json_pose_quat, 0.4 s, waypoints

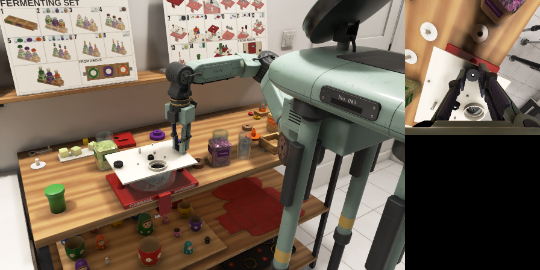R 522 249 117, 0 0 -100, -90 -43 0, 25. Base. Camera -340 696 632, 76 -47 -44, -52 -86 3
{"arm": {"position": [0.522, 0.249, 0.117], "rotation": [0.001, -0.846, 0.533, -0.001], "gripper": 0.025}, "base": [0.000, 0.000, 0.000]}

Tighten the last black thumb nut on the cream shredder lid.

{"arm": {"position": [0.520, 0.249, 0.117], "rotation": [0.002, -0.979, 0.204, -0.001], "gripper": 0.036}}
